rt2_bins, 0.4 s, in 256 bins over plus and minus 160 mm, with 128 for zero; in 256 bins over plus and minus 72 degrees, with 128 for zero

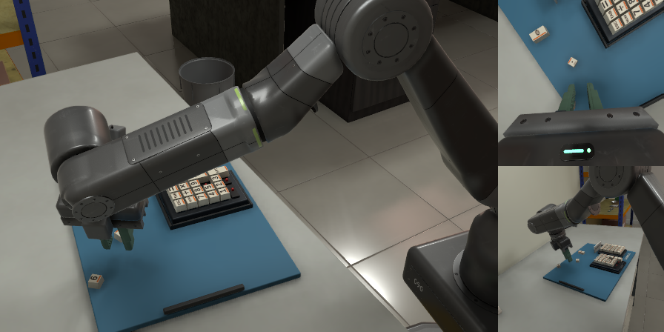R 657 -183 59, -12 -24 -96, -90 43 0, 22. Base. Camera 697 492 685, -28 -75 -60, -94 35 -1

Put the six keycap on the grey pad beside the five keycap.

0 156 144 123 128 128 119 203 128 128 128
